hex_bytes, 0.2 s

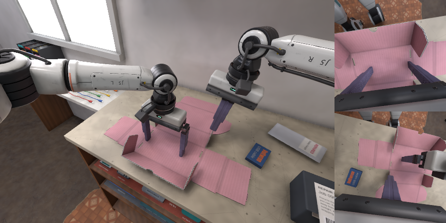R 151 363 360, -15 99 4, -86 -15 49, 0. L -10 455 360, 0 100 1, -87 0 49, 127. Base. Camera 470, 0 64 76, 100 0 0

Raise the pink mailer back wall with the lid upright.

5EB8108C67E77C9810FF0800800800800800800002800800800
